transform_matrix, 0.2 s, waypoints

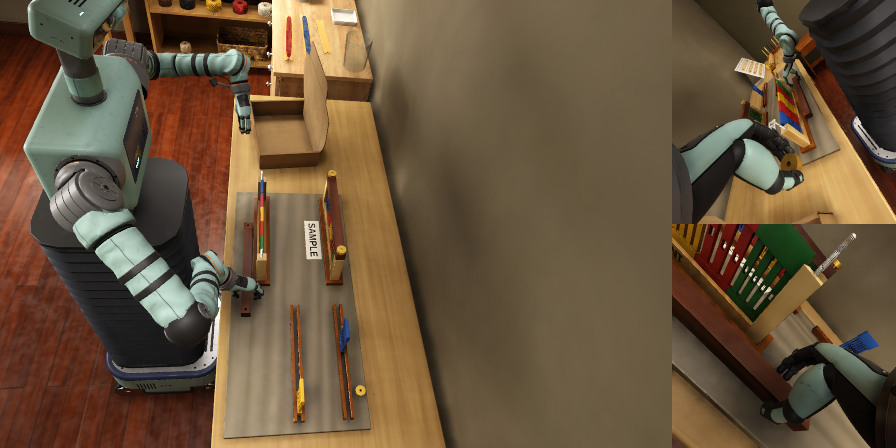R 321 -172 836, 0 0 -100, 100 0 0, 41, tips 13 13 104, 20 66 105, 6 66 105. L 298 351 1030, 0 0 -100, -35 94 0, 20, tips 13 -22 105, 20 -54 105, 6 -55 105. Base. Camera 353 -841 2058, 17 60 -78, 99 -9 14
right matrix: -0.003 1.000 0.003 0.321 1.000 0.003 0.003 -0.172 0.003 0.003 -1.000 0.836; gripper: 0.041; thumb: 0.013 0.013 0.104; index: 0.020 0.066 0.105; middle: 0.006 0.066 0.105
left matrix: -0.938 -0.345 -0.003 0.298 -0.345 0.938 -0.001 0.351 0.003 0.000 -1.000 1.030; gripper: 0.020; thumb: 0.013 -0.022 0.105; index: 0.020 -0.054 0.105; middle: 0.006 -0.055 0.105
base: 0.000 0.000 0.000

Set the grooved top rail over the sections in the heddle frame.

right matrix: -0.003 1.000 0.003 0.320 1.000 0.003 0.004 -0.172 0.004 0.003 -1.000 0.836; gripper: 0.009; thumb: 0.014 0.038 0.099; index: 0.019 0.052 0.103; middle: 0.005 0.051 0.102
left matrix: -0.936 -0.352 -0.002 0.298 -0.352 0.936 -0.006 0.352 0.004 -0.005 -1.000 1.030; gripper: 0.006; thumb: 0.014 -0.037 0.100; index: 0.019 -0.047 0.103; middle: 0.005 -0.048 0.102
base: 0.001 0.000 0.000
